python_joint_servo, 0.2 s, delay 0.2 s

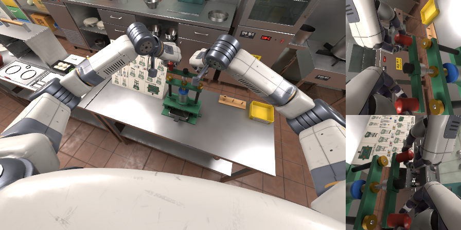R joints 65 25 -63 104 36 -79 6, 603 -40 1107, 38 -29 -88, 62 78 1, 8, tips 13 31 124, 16 63 125, 7 45 62, -10 43 56, -22 42 51. L joints 61 36 -56 101 56 -64 -26, 631 101 1107, 49 15 -86, -32 95 -1, 7, tips 13 -32 123, 15 -63 125, 7 -45 63, -10 -43 56, -22 -42 51. Torso joints 808. Base. Head 9 58. Camera 114 11 1505, 53 8 -85, 16 -99 0
right.servo_j([1.132, 0.438, -1.104, 1.822, 0.630, -1.379, 0.113])
right.gripper.move(0.008)
right.move_thumb(0.013, 0.031, 0.124)
right.move_index(0.016, 0.063, 0.125)
right.move_middle(0.007, 0.045, 0.062)
right.move_ring(-0.010, 0.043, 0.056)
right.move_little(-0.022, 0.042, 0.051)
left.servo_j([1.067, 0.626, -0.971, 1.759, 0.970, -1.117, -0.457])
left.gripper.move(0.007)
left.move_thumb(0.013, -0.032, 0.123)
left.move_index(0.015, -0.063, 0.125)
left.move_middle(0.007, -0.045, 0.063)
left.move_ring(-0.010, -0.043, 0.056)
left.move_little(-0.022, -0.042, 0.051)
torso.move(0.808)
base.move(0.000, 0.000, 0.000)
head.move(0.157, 1.012)

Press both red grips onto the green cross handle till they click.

right.servo_j([1.131, 0.437, -1.106, 1.811, 0.641, -1.377, 0.107])
right.gripper.move(0.000)
right.move_thumb(0.023, 0.065, 0.108)
right.move_index(0.022, 0.029, 0.109)
right.move_little(-0.021, 0.041, 0.052)
left.servo_j([1.067, 0.621, -0.976, 1.748, 0.979, -1.122, -0.461])
left.gripper.move(0.000)
left.move_thumb(0.024, -0.066, 0.107)
left.move_index(0.022, -0.031, 0.110)
left.move_ring(-0.010, -0.042, 0.056)
left.move_little(-0.021, -0.041, 0.051)
torso.move(0.807)
head.move(0.155, 1.011)
